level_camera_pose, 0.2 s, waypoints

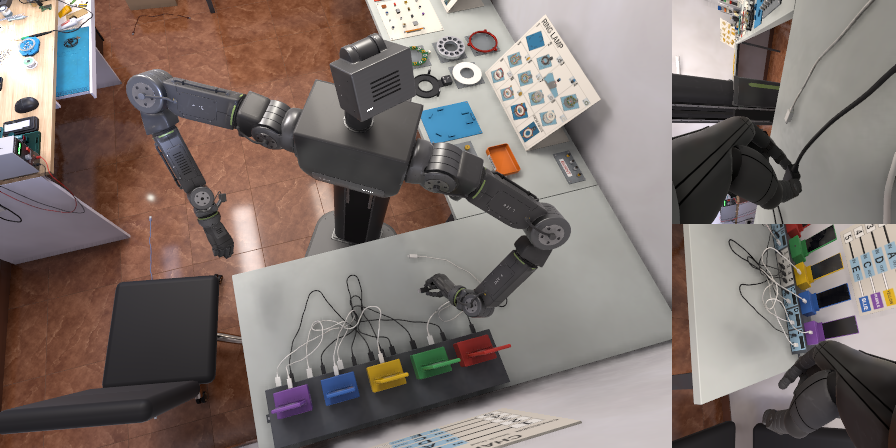R -364 1137 373, -29 90 -32, 74 0 -67, 15, tips 13 20 105, 13 59 105, 6 37 62, -8 34 55, -18 33 50. L 294 1259 282, -58 81 -9, 13 -1 -99, 5, tips 13 -27 104, 13 -52 105, 5 -37 54, -8 -34 49, -18 -34 45. Base. Camera 2103, -1 93 38, 100 1 0
R409784343471590468574500433015t500500500i500500500m500500500r500500500l500500500 L573815320442581491513499401005t500500500i500500500m500500500r500500500l500500500 B500500500

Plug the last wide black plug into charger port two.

Rm500500499l500500499 L569812315447581474543500410000t501487496i502513495m500499499r500500499l500500499
